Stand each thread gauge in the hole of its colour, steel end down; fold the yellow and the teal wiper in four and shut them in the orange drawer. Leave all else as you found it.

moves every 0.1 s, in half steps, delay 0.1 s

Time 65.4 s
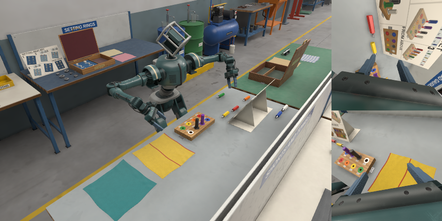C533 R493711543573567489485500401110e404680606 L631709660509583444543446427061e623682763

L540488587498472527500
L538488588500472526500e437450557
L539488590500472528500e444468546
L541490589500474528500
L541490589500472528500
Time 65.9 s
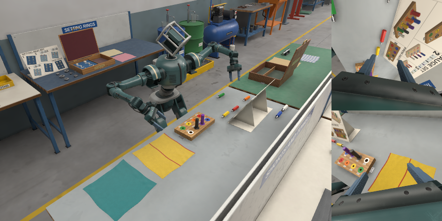C533 R493711543573567489485500401110e404680606 L641705683502583444571459443061e606665781

L538488586500472528500
L540488585500472526500
L540488587500474526500
L540488587500474526500
L540488587498472529500
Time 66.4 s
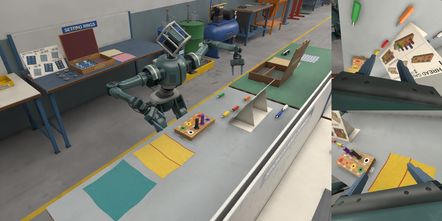C533 R493711543573567489485500401110e404680606 L651702706496581442591479464061e597661786

L540488587498472529500
L538488582500474526500
L523494551500484516500
L509498519
hold
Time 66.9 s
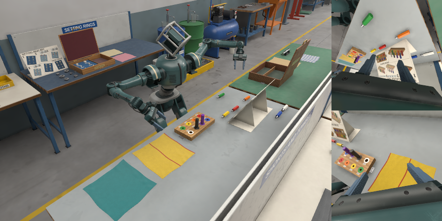C533 R493711543573567489485500401110e404680606 L660699727491578439599500485061e595660787

L500500498502500500500
hold
hold
hold
R500508500e500510500 L500510500e500512502
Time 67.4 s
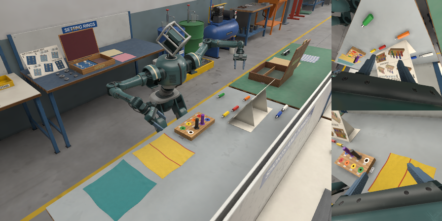C533 R493711543573567489485500401110e404680606 L660699727490579439599501485061e595660787

R500524500e500524500 L500524500e500528502
R500540500e500536500 L500540500e500538500
R500552500e500542500 L500552500e498542500
R500552500e500544500 L500550500e498544500
R500546500e500544500 L500546500e498544500
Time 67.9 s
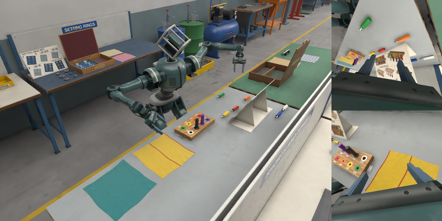C533 R493720543573567489485500401110e404686606 L660709727490579439599501485061e595667787

R500542500e500544500 L500542500e500544500
R500542500e500544500 L500542500e500544500
R500544500e500544500 L500542500e500544500
R500538500e500544500 L500538500e500542500
R500524500e500538500 L500524500e500536500
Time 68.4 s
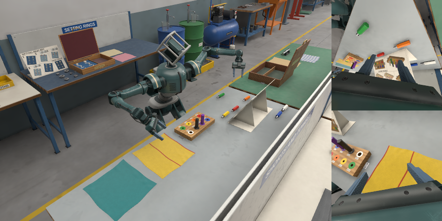C533 R493732543573567489485500401110e404698606 L660720727491579439599500485061e595679787

hold
hold
R500500500
hold
hold
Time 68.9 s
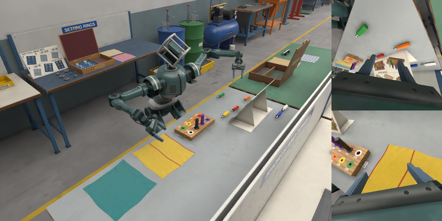C533 R493733543573567489485500401110e404702606 L660722727491579439599500485061e595683787

B500501499
B499505495
B497511489
B496517483
B495523477
B494528472
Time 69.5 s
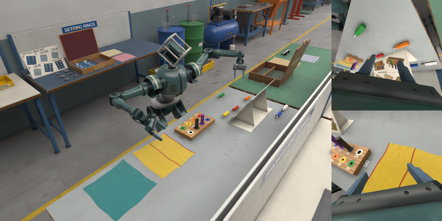C533 R491733546573567487482500402110e404702612 L663722725489579440598500482061e600683787

B493533468
B493535466
B493537464
B492537464
B492537464
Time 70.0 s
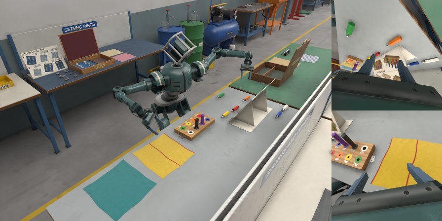C533 R485733561571567478471500404110e407702637 L677722719482579441596500471061e622683788

B493535466
B494532468
B494528473
B495523477
B496517483
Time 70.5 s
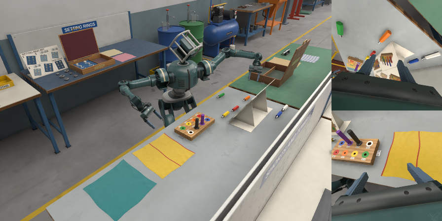C533 R482733577568567470460500408110e412702662 L691722711475579444592501460061e644683786

B498511488
hold
B500501499
B499501500
B499502498
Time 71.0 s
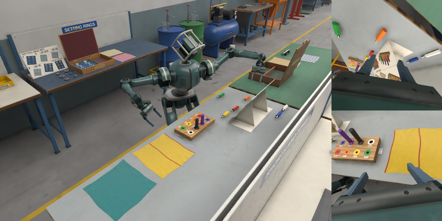C533 R481733582567567468457500410110e414702669 L694722708473579445590501457061e651683785

B499503497
B499504496
B499505495
B499506494
B499507493
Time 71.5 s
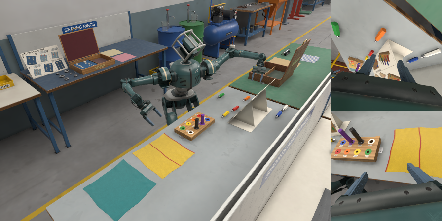C533 R480733584566567467456500410110e415702671 L695722708473579445590500456061e653683785

B498508493
B498508492
B498509492
B498509491
B498510490
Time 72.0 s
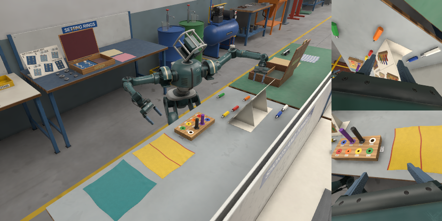C533 R480733587565567465453500412110e417702677 L698722705471579446588500453061e658683784

B498510490
B497510490
B497510490
B497511489
B498511489
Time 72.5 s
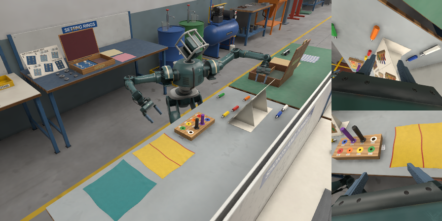C533 R479733592564567463450500413110e420702684 L702722703469579447587500450061e664683782

B498511489
B498511489
B497511489
B497511490
B498510490
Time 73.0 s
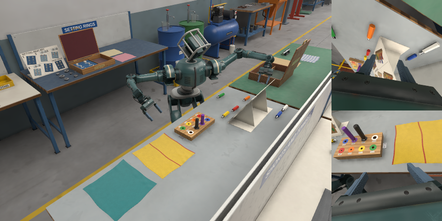C533 R479733598563567460447500415110e423702692 L706722699467579448585500447061e671683780

B498509490
B498509491
B498509492
B498508492
B498507492
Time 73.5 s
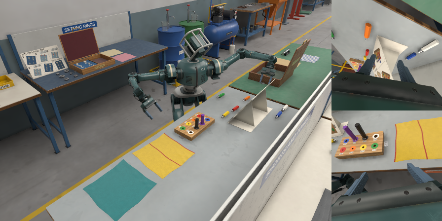C533 R479733603561567458444500417110e427702698 L709722696465579449583500444061e677683778

B498507493
B499506495
B499505496
B499504496
B499503496
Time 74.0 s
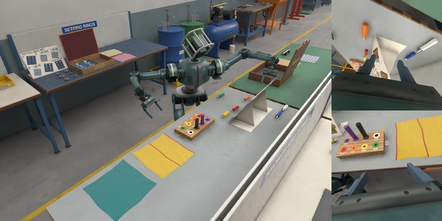C533 R479733606560567457442500419110e429702702 L711722694464579450581500442061e681683777

hold
B500501499
hold
hold
hold
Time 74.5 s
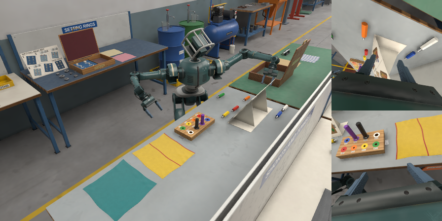C533 R479734607560567456441500419110e429702704 L712722693464579451581500441061e682683776

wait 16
L500500502
L501500504 B501500498
L501500504
hold
hold
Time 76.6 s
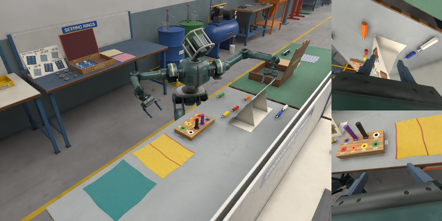C533 R479734607560567456441500419110e429702704 L712722693464579451581500441061e682683776

hold
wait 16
L526514480504494497503
L549526459505488495500
L561534447507486495500
L562532449509486495500
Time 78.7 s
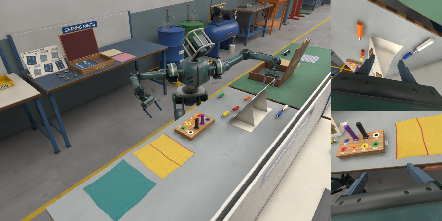C533 R479733607560567456441500419110e429702704 L717724689467580451583500444064e685684771

L562532449509486495500
L564532449507486493500
L564532449507486493500
L560534449507486493500
L547544447
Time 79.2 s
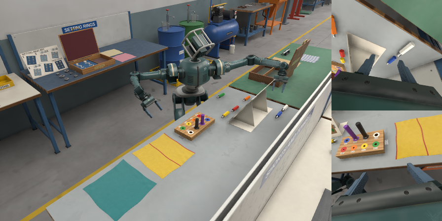C533 R479733607560567456441500419110e429702704 L733732676476585453589500455064e694693754

L535552445502496498500
L529556444
L526554442
L526554442
L525552444
